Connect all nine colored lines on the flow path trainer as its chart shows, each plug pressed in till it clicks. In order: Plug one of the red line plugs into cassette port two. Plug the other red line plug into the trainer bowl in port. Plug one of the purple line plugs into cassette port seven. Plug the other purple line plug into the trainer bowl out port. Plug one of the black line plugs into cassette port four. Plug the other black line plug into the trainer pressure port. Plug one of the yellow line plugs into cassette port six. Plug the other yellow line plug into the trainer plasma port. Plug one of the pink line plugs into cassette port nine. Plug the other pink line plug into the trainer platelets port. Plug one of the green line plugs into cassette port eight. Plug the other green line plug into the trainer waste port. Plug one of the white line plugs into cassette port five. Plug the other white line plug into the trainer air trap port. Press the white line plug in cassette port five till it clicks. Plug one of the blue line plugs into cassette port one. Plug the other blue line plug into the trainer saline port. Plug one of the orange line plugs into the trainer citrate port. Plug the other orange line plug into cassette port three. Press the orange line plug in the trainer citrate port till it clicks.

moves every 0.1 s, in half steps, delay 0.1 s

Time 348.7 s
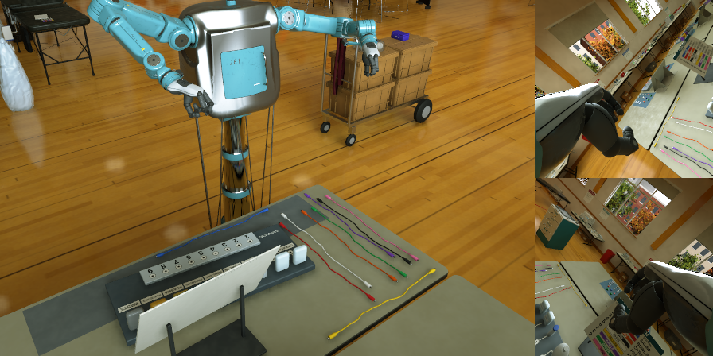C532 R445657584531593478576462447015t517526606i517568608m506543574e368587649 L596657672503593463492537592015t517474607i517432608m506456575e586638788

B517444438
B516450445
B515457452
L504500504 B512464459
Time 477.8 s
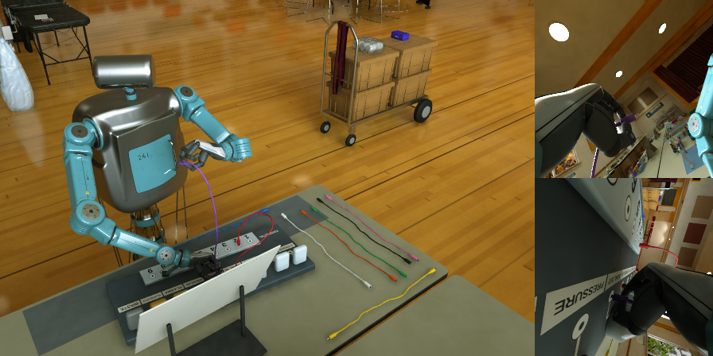C532 R459801558571558460550499587001t517534606i518556608m506545562e356729552 L434691571430544443534590528002t518466606i519444607m506455563e467726664

R489516493
hold
R489520493
R491522493
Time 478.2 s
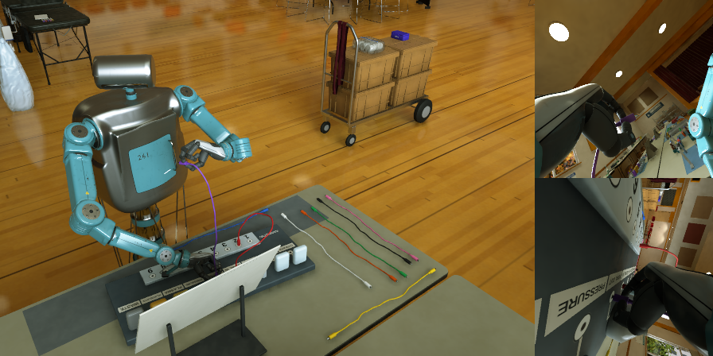C532 R459801558571558460550498587001t517535606i518556609m506545562e356730552 L434691571430544443534590528002t518466606i519444607m506455563e467726664

R491522493
R491522493
hold
Lt499493497
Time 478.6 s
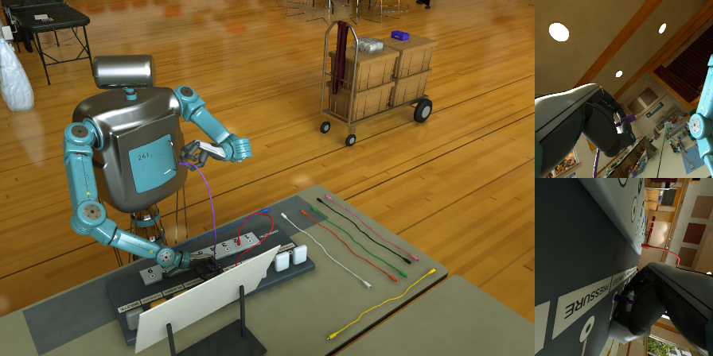C532 R459802558571559460550498587001t516535606i518556609m506545562e357730552 L434692571430544443534590528002t518466606i519444607m506455563e467726664

hold
hold
hold
hold
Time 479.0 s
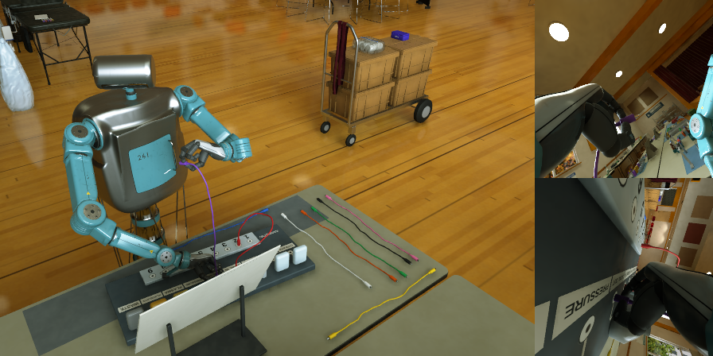C532 R459802558571559460550498587001t516535606i518556609m506545562e357730552 L434691571430544443534590528002t517466606i519444607m506455563e467726664

hold
hold
hold
hold
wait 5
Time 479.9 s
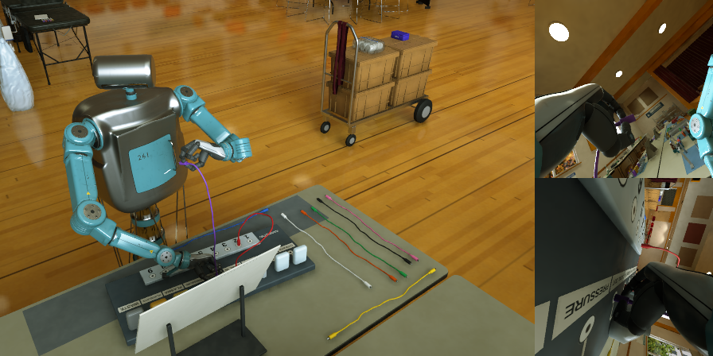C532 R459802558571559460550498587001t516535606i518556609m506545562e357730552 L434691571430544443534590528002t517466606i519444607m506455563e467726664

hold
R494506496
R498500498t504515492i504483488 Lt501494498
R498498498t501505498i501494497
Rt500499500i500501500
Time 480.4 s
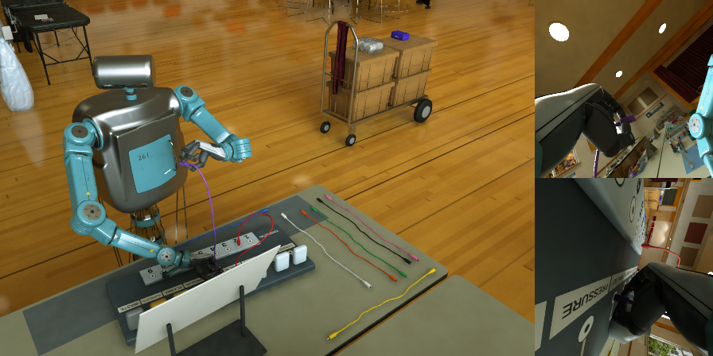C532 R459802558570559460550499587001t517534606i518556609m506545562e357730552 L434692571430544443534590528002t517466606i519444607m506455563e467726664

hold
Rt500498500i500502500
Rt500497500i500502499
Rt499494501i499506499m500500502
